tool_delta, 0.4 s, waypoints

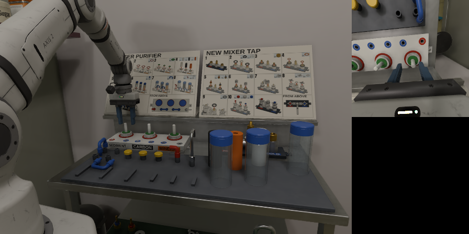R -213 250 923, 0 100 0, -97 0 26, 46. Camera 343, -1 25 97, 100 4 0

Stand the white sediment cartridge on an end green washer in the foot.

R522418471500500500503
